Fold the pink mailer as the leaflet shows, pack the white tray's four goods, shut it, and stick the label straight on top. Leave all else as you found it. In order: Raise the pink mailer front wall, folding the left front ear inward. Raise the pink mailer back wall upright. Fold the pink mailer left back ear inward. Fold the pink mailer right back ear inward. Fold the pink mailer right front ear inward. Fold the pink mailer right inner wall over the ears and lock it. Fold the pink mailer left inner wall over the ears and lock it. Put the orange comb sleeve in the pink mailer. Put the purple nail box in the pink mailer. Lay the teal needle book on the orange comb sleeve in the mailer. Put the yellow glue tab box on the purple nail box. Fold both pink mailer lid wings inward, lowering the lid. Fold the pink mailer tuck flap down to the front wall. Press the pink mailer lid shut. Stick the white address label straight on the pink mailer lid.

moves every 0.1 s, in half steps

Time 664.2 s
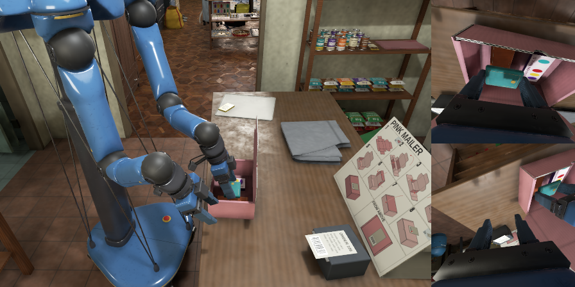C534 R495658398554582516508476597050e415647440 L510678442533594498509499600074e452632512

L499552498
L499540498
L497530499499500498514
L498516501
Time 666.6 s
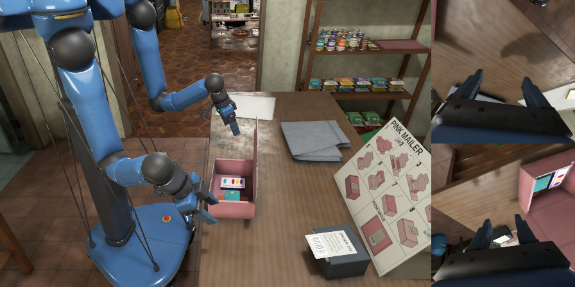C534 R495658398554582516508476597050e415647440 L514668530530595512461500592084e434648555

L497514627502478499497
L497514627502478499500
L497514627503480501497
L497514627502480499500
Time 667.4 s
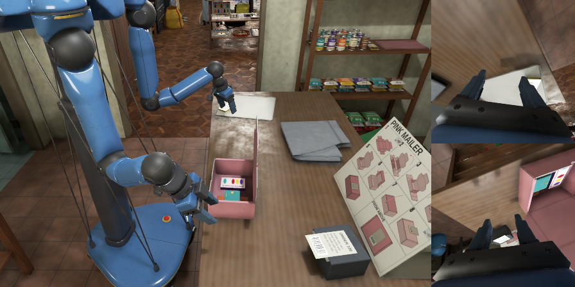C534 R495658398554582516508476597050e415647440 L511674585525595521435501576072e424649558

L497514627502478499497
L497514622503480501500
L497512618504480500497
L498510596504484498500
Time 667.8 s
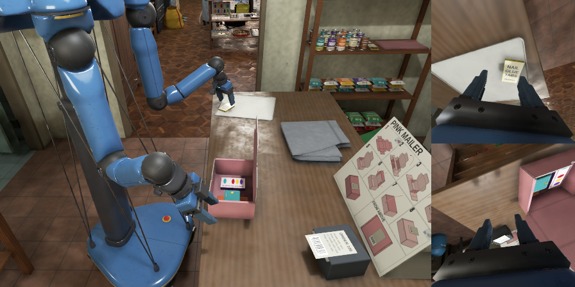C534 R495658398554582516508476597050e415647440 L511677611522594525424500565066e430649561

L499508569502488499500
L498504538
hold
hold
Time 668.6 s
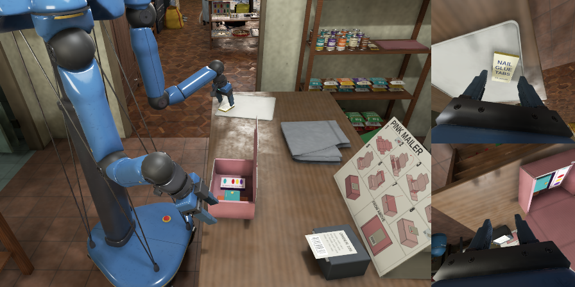C534 R495658398554582516508476597050e415647440 L510684618521594527422499562066e432649562

L499540503
L498522501
L498506501500500500497
hold
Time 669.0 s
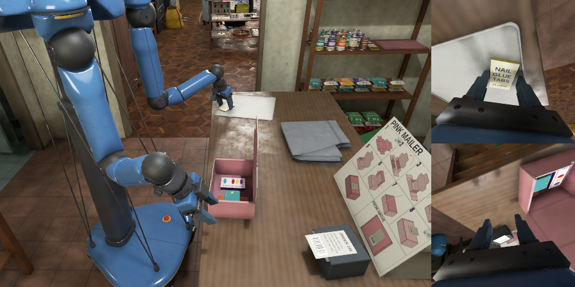C534 R495658398554582516508476597050e415647440 L510689618521594527422499562059e430649561

L500500500500500500497
hold
L500500500500500500497
hold
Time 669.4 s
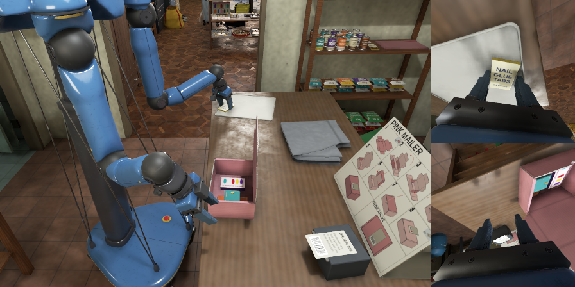C534 R495658398554582516508476597050e415647440 L510689618521594527422499562053e430649561

L500498500500500500497
hold
L500500500500500500497
hold
L500494500
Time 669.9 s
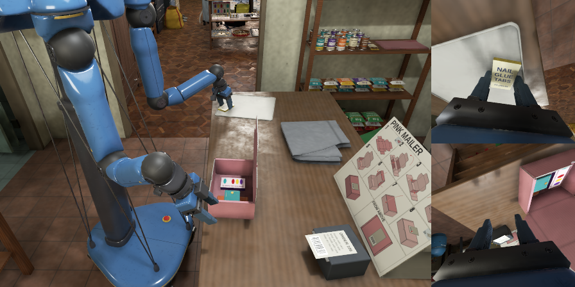C534 R495658398554582516508476597050e415647440 L510689618521594527422499562049e431649561

L500462500
L500428496
L501420473500504500500
L501432445500510500500
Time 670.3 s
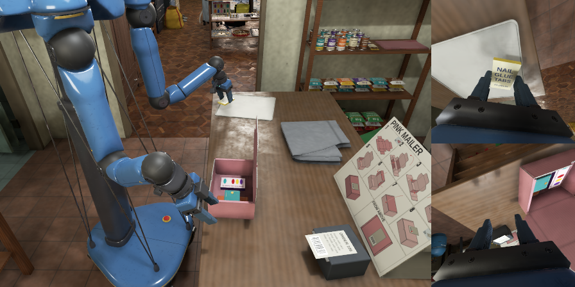C534 R495658398554582516508476597050e415647440 L510676616522594527422500563049e432649562

L503458411498516501500
L504482384498520501500
L505492372498524501500
L504494370498524501500
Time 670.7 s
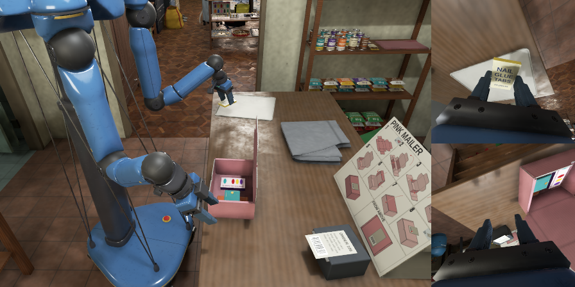C534 R495658398554582516508476597050e415647440 L511670592525594523433500574049e427649559

L504496370498524501500
L504498370498524501500
L504498370498524501500
L504496370498524501500
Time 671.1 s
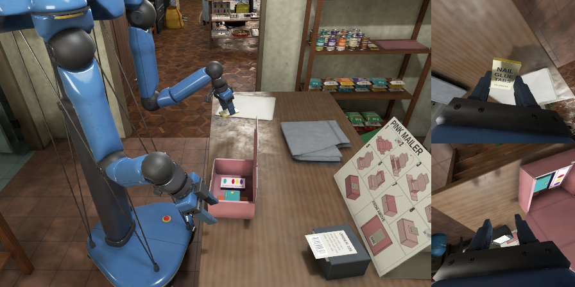C534 R495658398554582516508476597050e415647440 L512669564528594519447499585049e424649559

L504494370498524501500
L504496370498524501500
L505496368498524501500
L505496368498524501500
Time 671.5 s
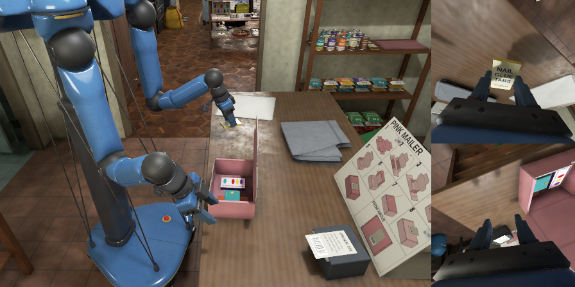C534 R495658398554582516508476597050e415647440 L513667536531594513463499593049e431649557

L503496369498524501500
L502498369498524501500
L502500369499524498500
L499502368499524498500
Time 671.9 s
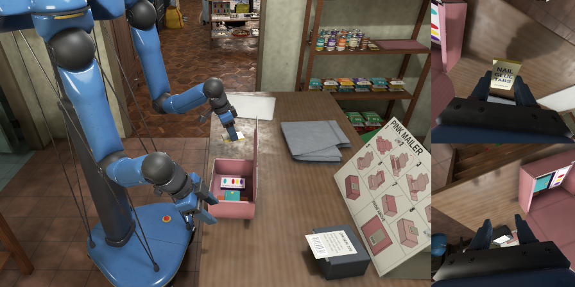C534 R495658398554582516508476597050e415647440 L514667507533594508480499598049e440647548

L497504369498526501500
L495506370498526501500
L492508372497524499500
L492510378497522499500
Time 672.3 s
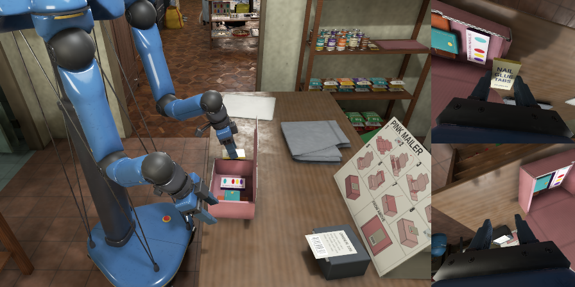C534 R495658398554582516508476597050e415647440 L513668479534594502498499600049e446643535

L494508401499518498500
L496504429500514500500
L498502461498508501500
hold
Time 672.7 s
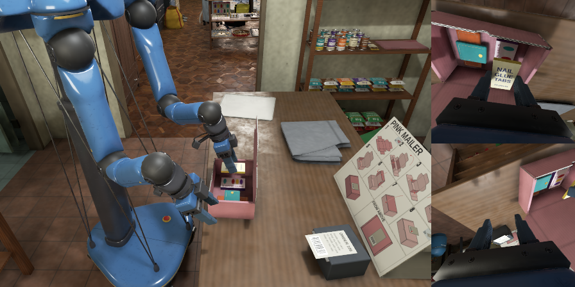C534 R495658398554582516508476597050e415647440 L512669463534594499508499600049e449640526

hold
hold
hold
hold
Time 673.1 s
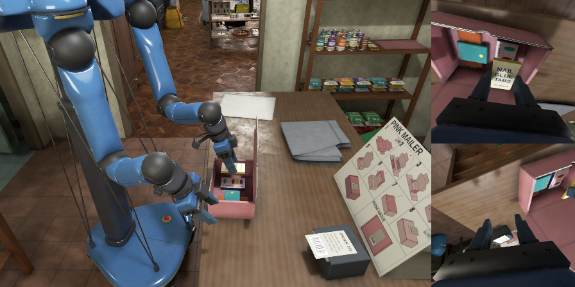C534 R495658398554582516508476597050e415647440 L512669463534594497509500600049e449640526

L500532500
L500562500
L499562503
L499548503
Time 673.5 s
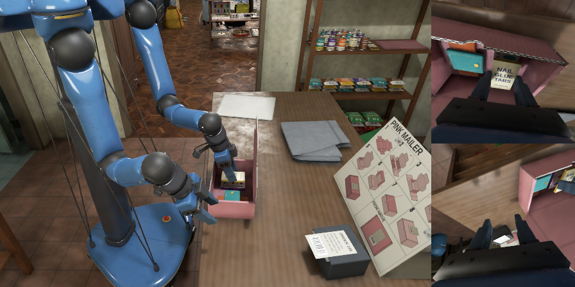C534 R495658398554582516508476597050e415647440 L512681463534594498509499600049e448641528

L500538500
L500528500500500500514
L500514500
hold
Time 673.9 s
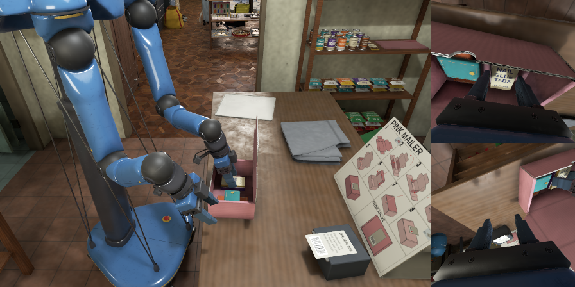C534 R495658398554582516508476597050e415647440 L512686463534594498509499600063e447641529

hold
L500494500
L500464500
L500434500
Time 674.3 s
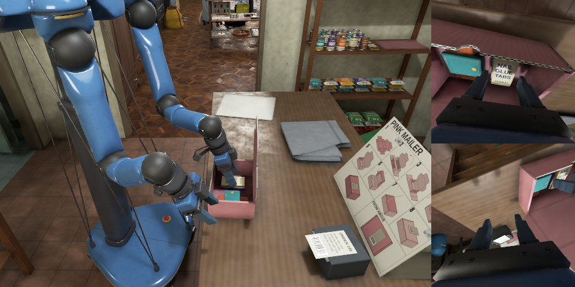C534 R495658398554582516508476597050e415647440 L512680463534594497509500600063e448641529

L501424511501504502500
L500430524502510504500
L499448547501530513500
L499466569500552520500
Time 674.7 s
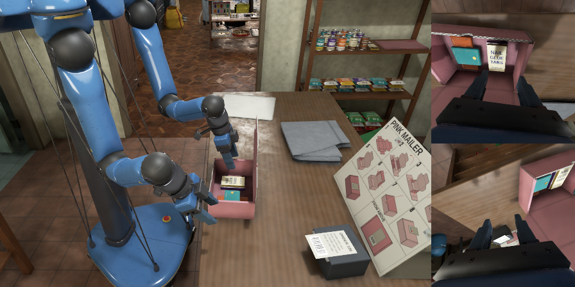C534 R495658398554582516508476597050e415647440 L512667470527596493526500597063e449641530

L499478584496562520500
L500484590489566514500
L503484589483568506500
L505482588479568498500
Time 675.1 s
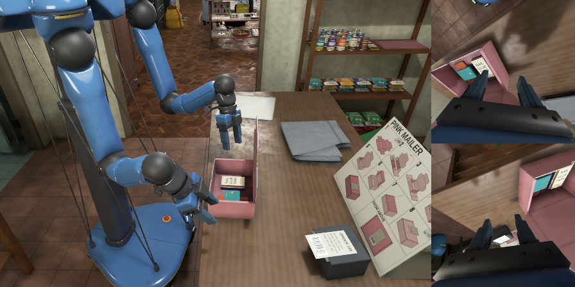C534 R495658398554582516508476597050e415647440 L512663490511596473569512571063e448645543

L508482584478566490500
L513482582475562483497
L517482580474560477496
L520482577476558471500
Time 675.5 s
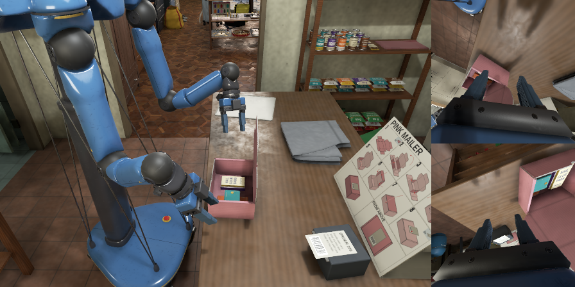C534 R495658398554582516508476597050e415647440 L515659508506587451595510529063e445647554

L521482574476554467500
L518482569477550464500
L517486556482540466497
L512490541488528475500
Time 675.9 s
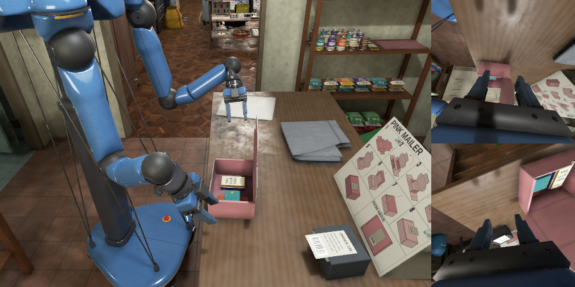C534 R495658398554582516508476597050e415647440 L519655522507576436599487495056e444647559

L505494520493514485497
L503498505
L500500500502500499497
hold
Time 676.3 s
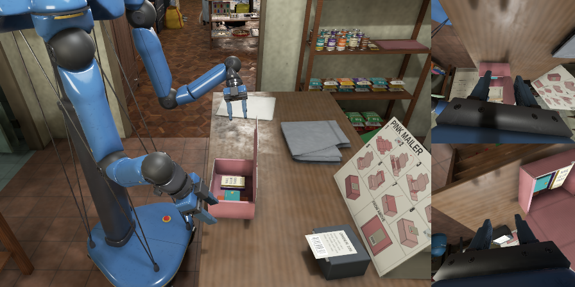C534 R495658398554582516508476597050e415647440 L520655524508575435598482492050e444647560

hold
hold
B499496502
B496488505
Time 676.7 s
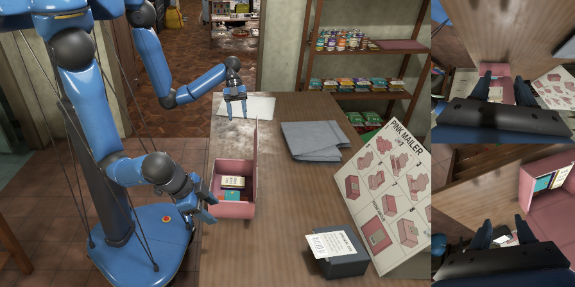C534 R495658398554583516508476597050e415647440 L519655524508575435598483492050e444647559

B493478509
L497496493500500500500 B490470513
B488464515
B487459517
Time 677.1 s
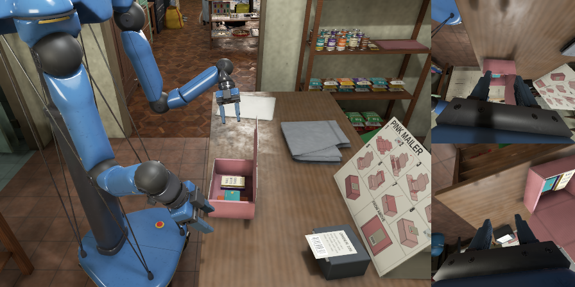C534 R492658389554582518504476597050e411647430 L511655516511575435598483496050e435647550

B487455518
B486454519
B486455519
B487457519
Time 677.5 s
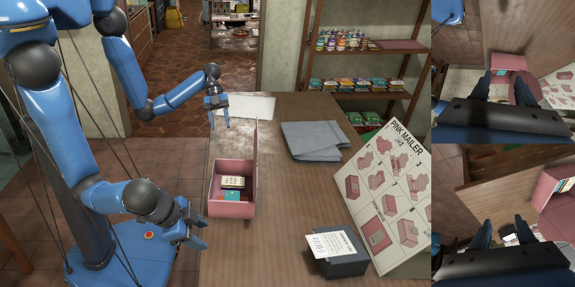C534 R489658376552582521498476597050e405647412 L500655504515575436598483502050e422647534

B488461517
B489466515
B491473512
B494480509
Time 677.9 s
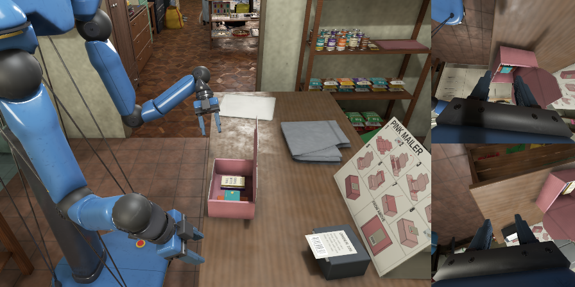C534 R486658367552582524494476597050e401647399 L492654495517575437598483506050e413647521

B497489505
hold
hold
hold
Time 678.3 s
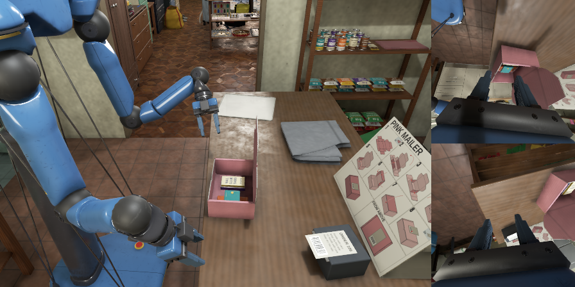C534 R487658367551582524493476597050e401647396 L492655495518575436598483507050e412647519

hold
hold
hold
hold
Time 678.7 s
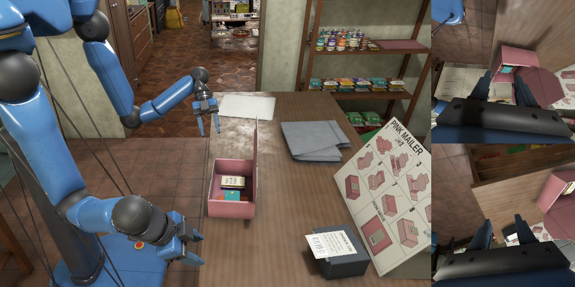C534 R487658367551582524493476597050e401647396 L492655494518575437598483507050e412647519

hold
hold
R525494526495474498500 L538494500501502502500
R554488550491446495500 L577488500502504504500
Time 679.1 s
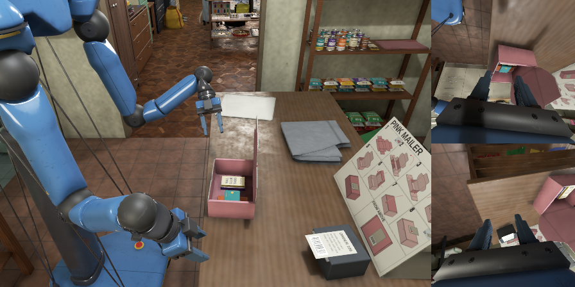C534 R490657371549582529479479596050e403646396 L497654495516575437598483506050e415646519

R576484569490428493500 L604484501502506508500
R587480579490418492500 L617484501502508510500
R589478584492412486500 L620482502503510512500
R587476583494412483500 L611482502504510514500
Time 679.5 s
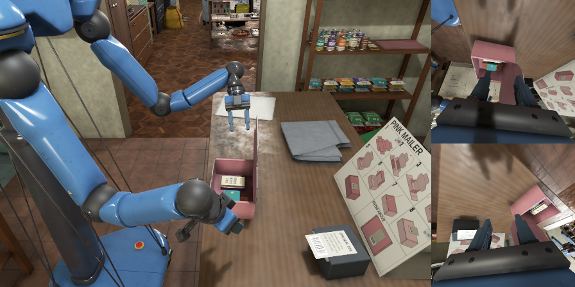C534 R509653388531582549425489565050e422640390 L523650495505577437600492498050e442635522

R581476580496416482500 L587484502503510512500
R575478573500422480500 L558488502504510509500
R560482558503438483500 L529492502503506505500
R541486541503456488500 L509496500
